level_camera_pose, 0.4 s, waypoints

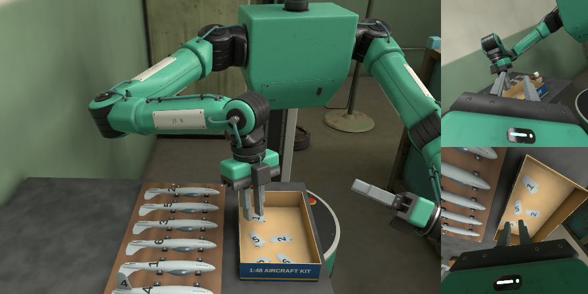R 67 505 594, 9 98 -18, 85 2 52, 18. L 267 436 585, -85 -17 49, 31 60 74, 39. Camera 589, 0 51 86, 100 0 0
R517626398509598482585502552018 L567609396415483549531560574039

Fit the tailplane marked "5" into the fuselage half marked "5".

R518627399510598481589500545018
